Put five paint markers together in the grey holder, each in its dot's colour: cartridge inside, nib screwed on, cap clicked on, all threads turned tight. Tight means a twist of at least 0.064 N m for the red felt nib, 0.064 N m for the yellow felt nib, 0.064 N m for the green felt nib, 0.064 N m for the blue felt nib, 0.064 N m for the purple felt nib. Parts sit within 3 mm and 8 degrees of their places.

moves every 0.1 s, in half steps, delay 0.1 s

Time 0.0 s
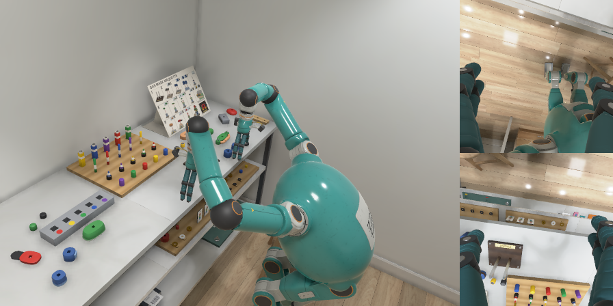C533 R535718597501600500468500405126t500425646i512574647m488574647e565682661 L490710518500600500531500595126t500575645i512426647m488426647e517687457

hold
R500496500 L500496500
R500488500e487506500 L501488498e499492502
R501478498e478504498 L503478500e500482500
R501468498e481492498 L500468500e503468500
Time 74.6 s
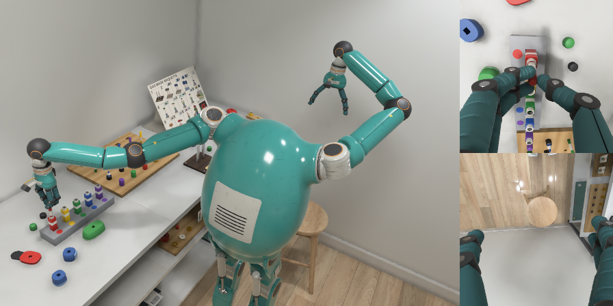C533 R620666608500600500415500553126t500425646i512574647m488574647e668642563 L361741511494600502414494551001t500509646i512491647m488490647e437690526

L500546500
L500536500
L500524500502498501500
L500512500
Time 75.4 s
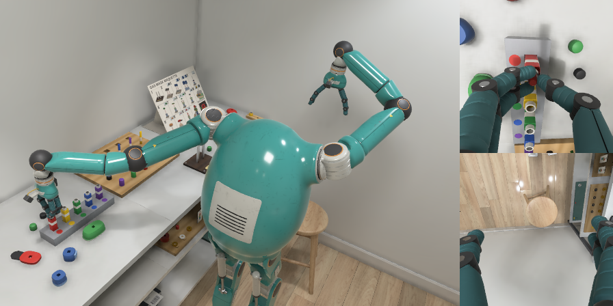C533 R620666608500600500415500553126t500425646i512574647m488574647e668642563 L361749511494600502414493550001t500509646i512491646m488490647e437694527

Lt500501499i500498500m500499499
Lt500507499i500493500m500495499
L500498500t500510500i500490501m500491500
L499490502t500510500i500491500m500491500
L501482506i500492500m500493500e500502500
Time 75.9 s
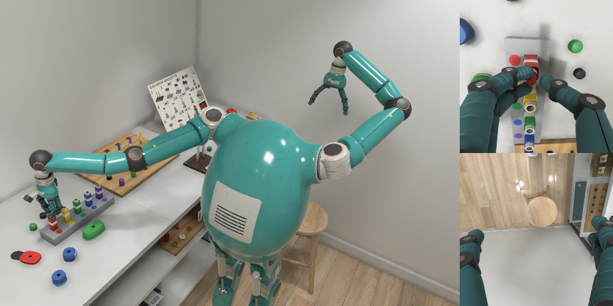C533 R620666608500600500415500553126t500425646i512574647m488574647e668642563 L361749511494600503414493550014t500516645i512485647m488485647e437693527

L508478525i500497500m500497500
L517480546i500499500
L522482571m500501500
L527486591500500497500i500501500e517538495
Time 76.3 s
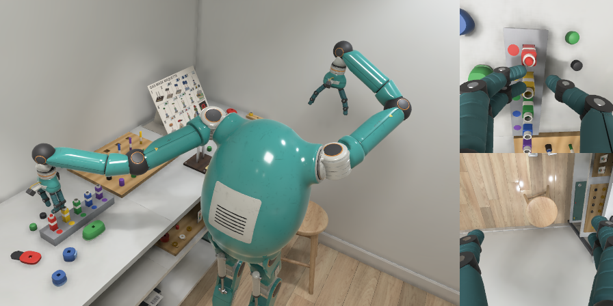C533 R620666608500600500415500553126t500425646i512574647m488574647e668642563 L364744518493600502414493550023t500520645i512480647m488480647e441698524

L531490599e511540506
L530494601e506536512
L530496601e501534518
L531496602500500497500e495526522
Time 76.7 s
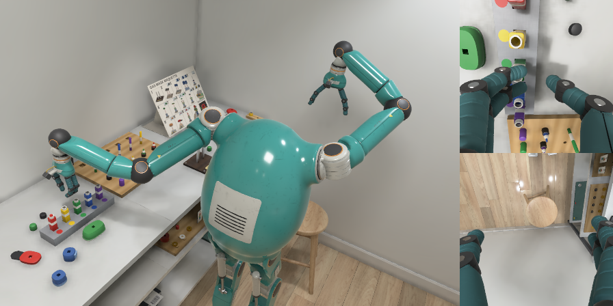C533 R620666608500600499415500553126t500425646i512574647m488574647e668642563 L370742540494600502414494550022t500520645i512481646m488481647e443707526

L531496602e490508515
L529498602e488494511
L530498601e486494514
L530498601500500497500e480490522
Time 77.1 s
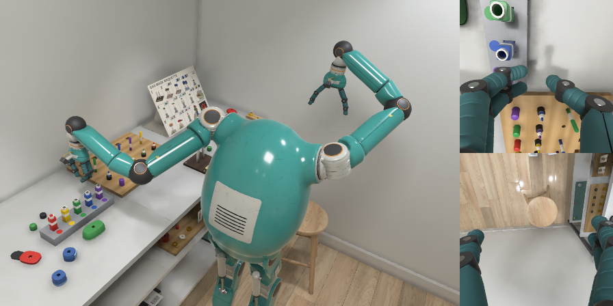C533 R620666608500600500415500553126t500425646i512574647m488574647e668642563 L376742563495600501413495550022t500520645i512481646m488481647e441708529

L530500603e475488528
L530500601e474494536
L530500601501500498500e472488539
L530500601500500497500e471488546
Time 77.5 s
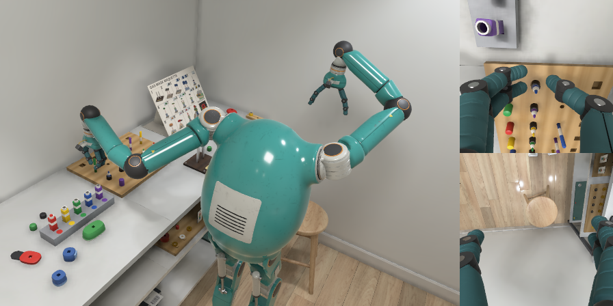C533 R620666608500600500415500553126t500425646i512574647m488574647e668642563 L383742586496600501413496550022t500520645i512481646m488481647e435705536

L530500601e470486550
L530500603e470482553
L530500601501500498500
L530502601e473486566
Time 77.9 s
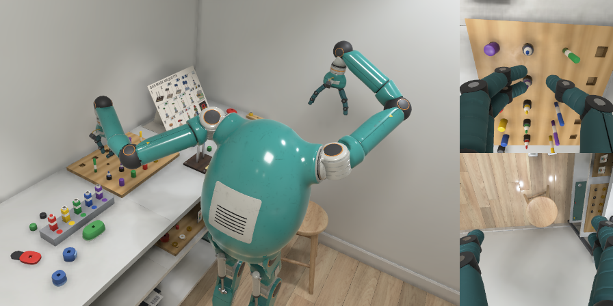C533 R620666608500600500415500553126t500425646i512574647m488574647e668642563 L390742608497600501413497550022t500520645i512481646m488481647e429702549

L529502602500500497500e474478568
L530502601
L530504601
L529504602e488478580
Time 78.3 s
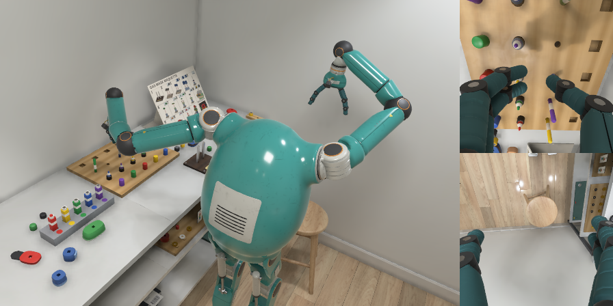C533 R620666608500600500415500553126t500425646i512574647m488574647e668642562 L396743631499600500413499550022t500520645i512481646m488481647e424699565

L530506603e491472582
L531508599501500498500e497486590
L530508601e505496593
L528510599e511496596
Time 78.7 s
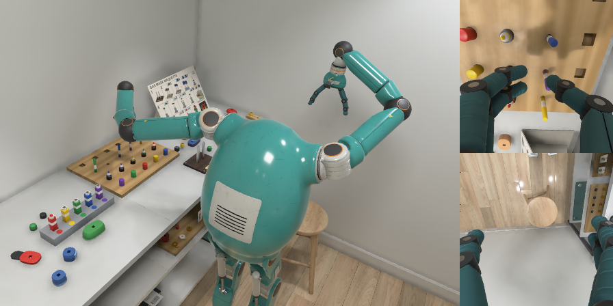C533 R620666608500600500415500553126t500425646i512574647m488574647e668642562 L403744653499600500413499550022t500520645i512481646m488481647e423695585

L529516595500500500500e518498593
L527520585
L519524563
L511524537
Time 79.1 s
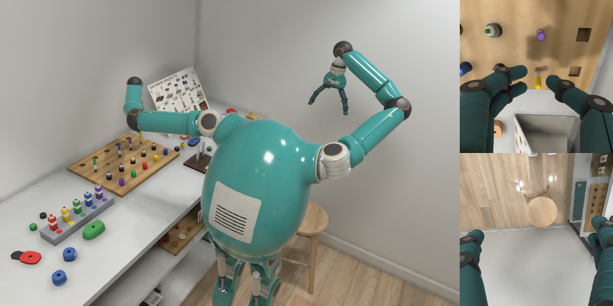C533 R620666608500600499415500553126t500425646i512574647m488574647e668642562 L409748673500600499413500550022t500520645i512481646m488481647e428695603

L505516517
hold
hold
hold
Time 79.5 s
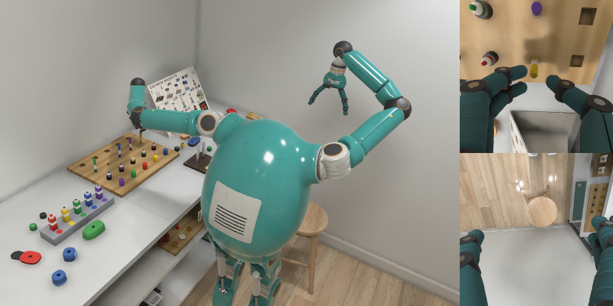C533 R620666608500600500415500553126t500425646i512574647m488574647e668642562 L410751676500600500413500550022t500520645i512481646m488481647e428695605

L500510500t500497500i500503500m500503500
L502520501t500499500i500501500m500501500
L502524501t500497500i500503500m500502500
L500520500t500499500i500501500
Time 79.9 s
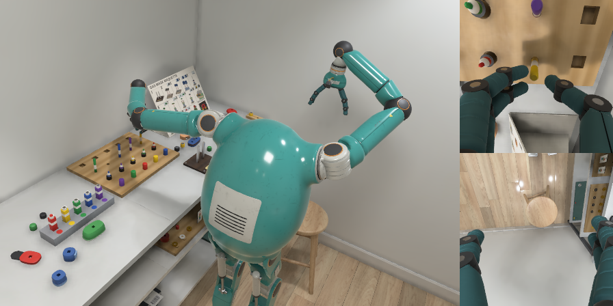C533 R620666608500600500415500553126t500425646i512574647m488574647e668642562 L410755677499600500413500550019t500519645i512483646m488483647e429697605

L498512499
Lt500499500i500501500m500501500
hold
Lm500501500
Lt500497500i500504500m500504500
L500502500t500496500i500505500m500505500
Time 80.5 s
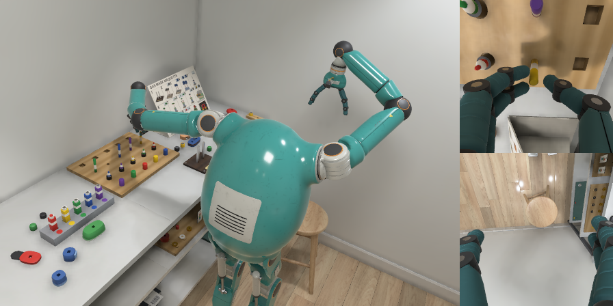C533 R620666608500600500415500553126t500425646i512574647m488574647e668642562 L410756677500600500413500550016t500517645i512484646m488484646e429698605

Lt500496500m500505500
Lt500496500i500505500m500505500
Lt500496500i500505500m500505500
Lt500496500i500505500m500505500
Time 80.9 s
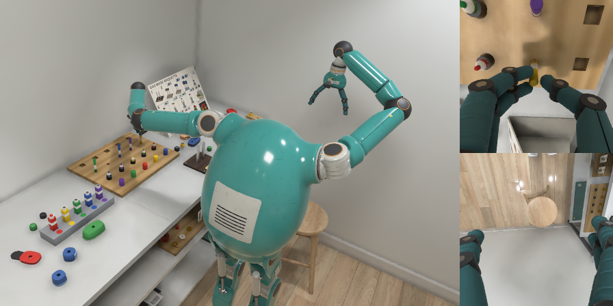C533 R620666608500600500415500553126t500425646i512574647m488574647e668642562 L410756677500600500413500550005t500512645i512490647m488490647e429698605

L500498500t500496500i500505500m500505500
L500486500t500499499i500501499m500501499
L501470498
L500454497
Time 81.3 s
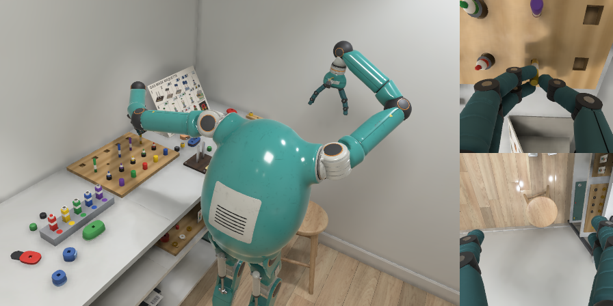C533 R620666608500600499415500553126t500425646i512574647m488574647e668642562 L410754677500600500413500550002t500511646i512492647m488492647e429696604

L499442492
L494428472m500501500
L486424450498500499500
L481434431e479470437
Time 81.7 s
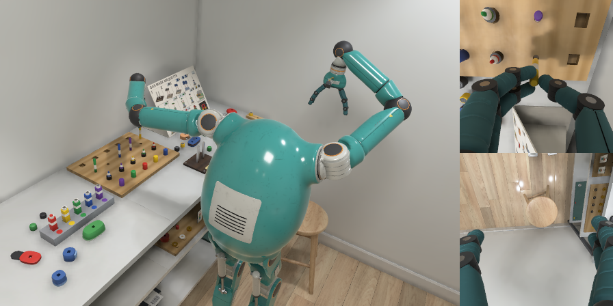C533 R620666608500600499415500553126t500425646i512574647m488574647e668642562 L408738671500600500413499550002t500511645i512492646m488491647e426690599

L478450416e479478424
L475466406
L473478402
L473488399
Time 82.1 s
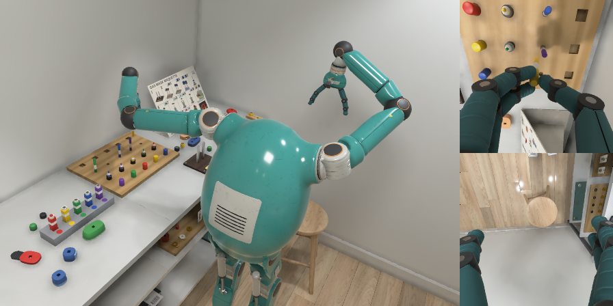C533 R620666608500600499415500553126t500425646i512574647m488574647e668642563 L404730653500600500413500550002t500511645i512492646m488491647e422688580

L473494399
L472496401
L471494398
L471494398497500498500
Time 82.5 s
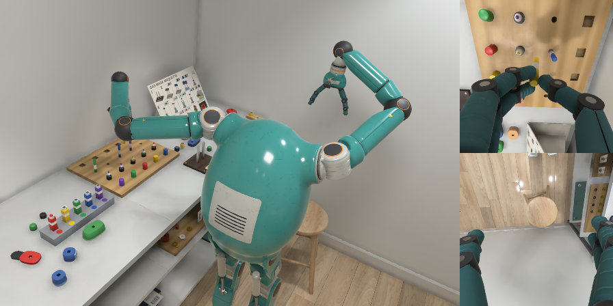C533 R620666608500600499415500553126t500425646i512574647m488574647e668642563 L398728631500600500413500550002t500511645i512492646m488491647e423689561

L473496399e517504427
L473496399e520504429
L470494399e523498429
L472494401e525494433
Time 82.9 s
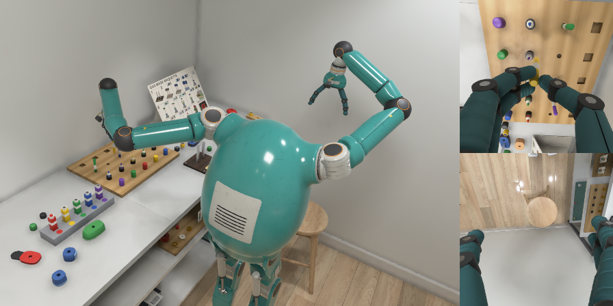C533 R620666608500600499415500553126t500425646i512574647m488574647e668642563 L392727608501600499413501550002t500511645i512492646m488491647e427689544

L473494399e527494437
L473496399e527492440
L473496399e528492446
L471496398e527494453
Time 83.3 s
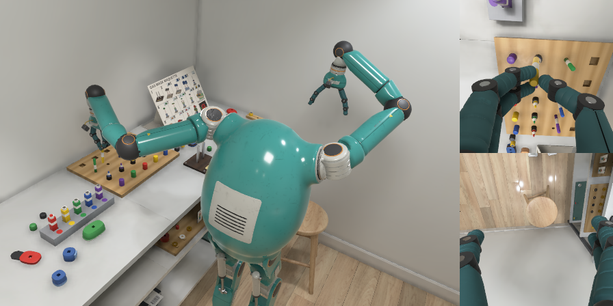C533 R620666608500600500415500553126t500425646i512574647m488574647e668642562 L386725586501600499413501550002t500511645i512492646m488491647e433687531

L470496399e526500462
L472498401e522506469
L473498399e520508475
L473500399e516506480
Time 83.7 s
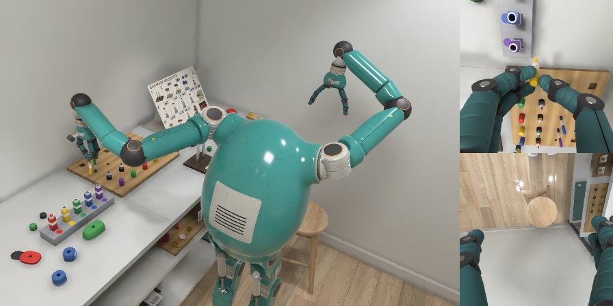C533 R620666608500600499415500553126t500425646i512574647m488574647e668642563 L379725563501600499413501550002t500511645i512492646m488491647e439688524

L472502401498500499500e512504484
L472504401e509502489
L472506401e506500492
L472510404e502498497
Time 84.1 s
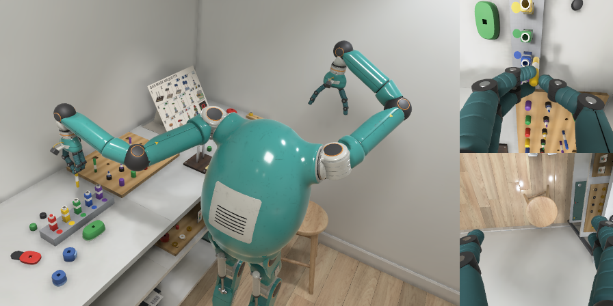C533 R620666608500600500415500553126t500425646i512574647m488574647e668642562 L373725540502600499413502550002t500511645i512492646m488491647e441689521

L474516413e499498502
L481522437499500502500e499500504
L489524466
L494514485
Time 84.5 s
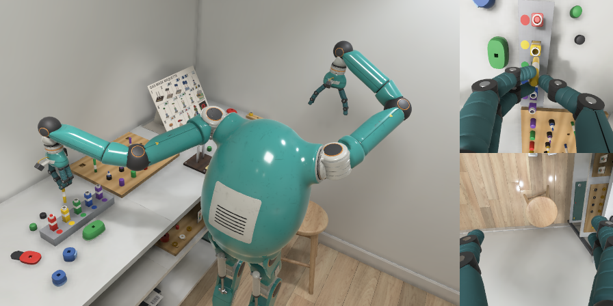C533 R620666608500600499415500553126t500425646i512574647m488574647e668642563 L369729524502600498413502550002t500511645i512492646m488491647e440688522

hold
L499500502
hold
hold
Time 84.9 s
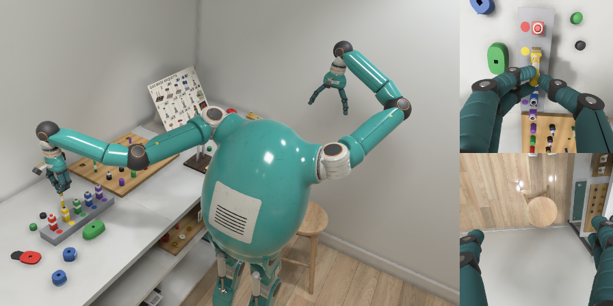C533 R620666608500600500415500553126t500425646i512574647m488574647e668642563 L369730523501600498413502550002t500511645i512492646m488491647e440689522

L500500500
L500502500501500498500
L500504500502500497500
L502504501504500495500
L502504501
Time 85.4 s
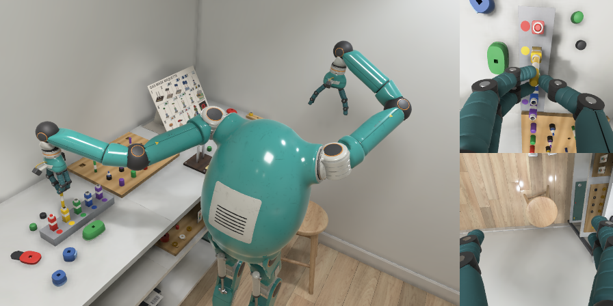C533 R620666608500600500415500553126t500425646i512574647m488574647e668642563 L369731523503600499413503550002t500511645i512492646m488491647e440688523

L500504500
L500506500
L500508500
L500510500
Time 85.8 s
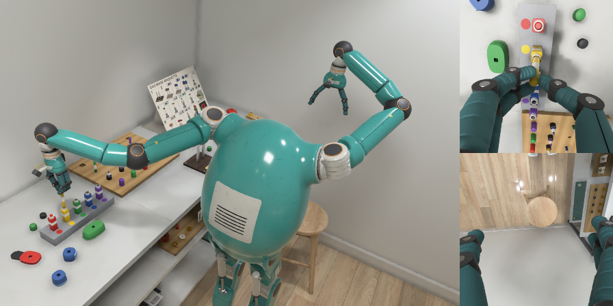C533 R620666608500600500415500553126t500425646i512574647m488574647e668642563 L369732523504600500413503550002t500511645i512492646m488491647e440689523

L500516500
L500524500
L500532500
L500542500
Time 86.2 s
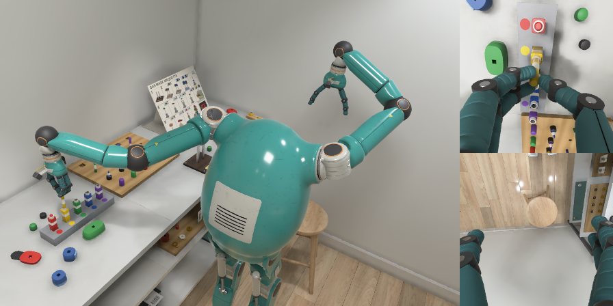C533 R620666608500600500415500553126t500425646i512574647m488574647e668642563 L369736523504600500413503550002t500511645i512492646m488491647e440691523

L500548500
L500548500
L500540500e505528504
L500530500e502520504
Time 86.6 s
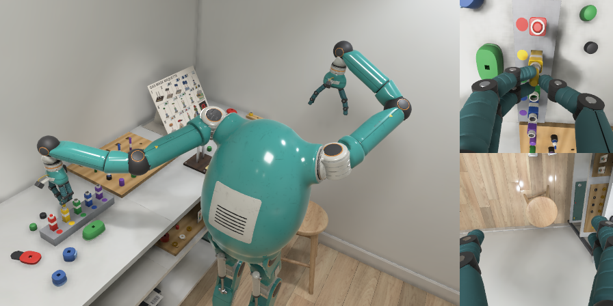C533 R620666608500600499415500553126t500425646i512574647m488574647e668642563 L369746523504600500413504550002t500511645i512492646m488491647e441697524

L500518500e503512502
hold
L500502500502500501500
hold
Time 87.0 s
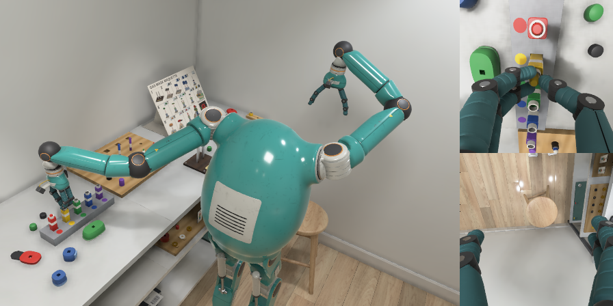C533 R620666608500600500415500553126t500425646i512574647m488574647e668642563 L369750523503600500413503550002t500511645i512492646m488491647e441698524

hold
hold
Lm500500499
L500498500t500503501i500495501m500496500
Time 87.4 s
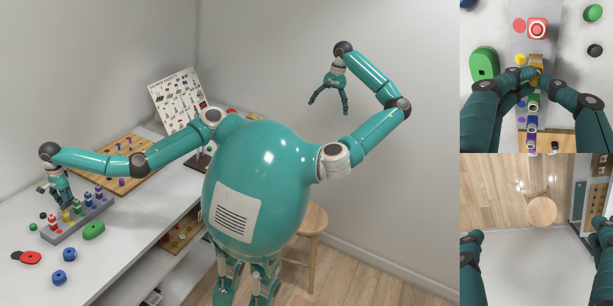C533 R620666608500600500415500553126t500425646i512574647m488574647e668642563 L369750523503600500413503550002t500511645i512492646m488491647e441698524

Lt500508501i500491501m500491500
L500496500t500509500i500490500m500490500
L502490501
L501482506t500503500i500496500m500496500
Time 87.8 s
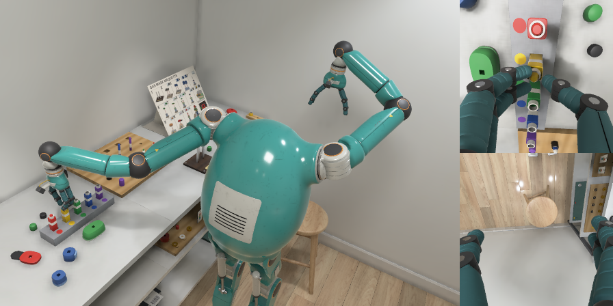C533 R620666608500600500415500553126t500425646i512574647m488574647e668642562 L369749523503600500413503550017t500518645i512484646m488483646e441698523

L500476523
L499474546
L502478571
L505486591
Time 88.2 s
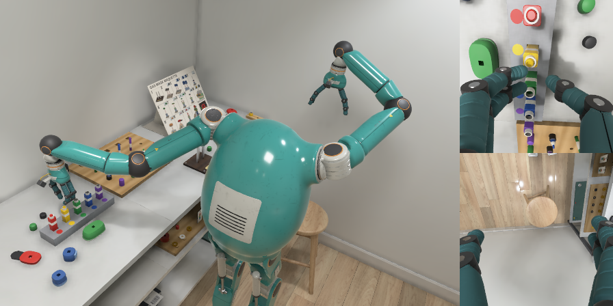C533 R620666608500600500415500553126t500425646i512574647m488574647e668642563 L369743532503600500413502550022t500520646i512482647m488481646e440697524

L504492601500500500500e485520529
L505494603499500502500e481522536
L503496605e480516538
L503500602e476512543
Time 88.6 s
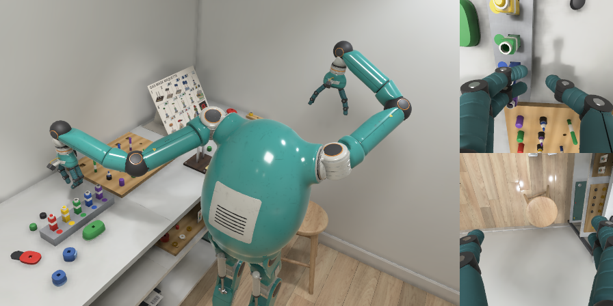C533 R620666608500600499415500553126t500425646i512574647m488574647e668642563 L370742552502600500413502550022t500520646i512482647m488481646e437701531

L503502602e478514547
L503502602502500501500e477512551
L505504603e478512554
L503506605499500502500e477500551
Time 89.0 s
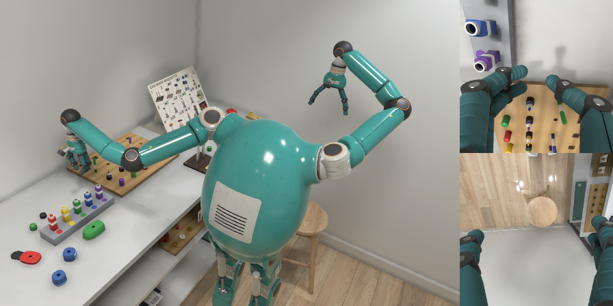C533 R620666608500600499415500553126t500425646i512574647m488574647e668642563 L370742575501600500413501550022t500520646i512482647m488481646e432704542

L503508602e476488550
L503512599e481494556
L504520595502500501500e484508562
L503528587
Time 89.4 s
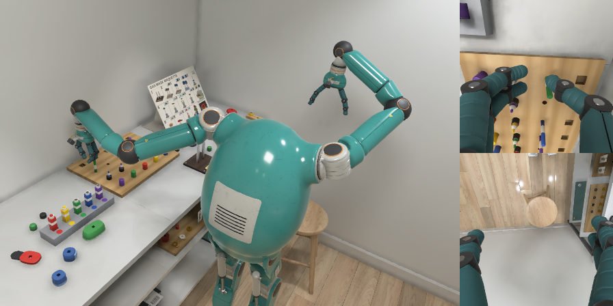C533 R620666608500600499415500553126t500425646i512574647m488574647e668642563 L371745598501600499413501550022t500520646i512482647m488481646e427703555

L501530560
L501530531
L501518511
hold
